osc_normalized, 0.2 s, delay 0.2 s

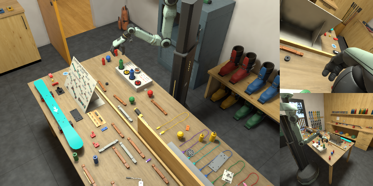R 392 310 1036, -1 0 -100, 73 68 0, 56, tips 19 19 149, 31 93 150, 8 94 150, -13 48 79. Base. Camera -771 1651 2298, 40 -58 -71, -82 -57 0

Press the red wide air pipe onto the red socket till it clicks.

[0.228, -0.184, -0.064, 0.000, 0.000, 0.000, 0.03, 0.000, 0.000, 0.000, 0.000, 0.000, 0.000, 0.000, 0.000, 0.000, 0.000, 0.000, 0.000, 0.000, 0.000, 0.000]
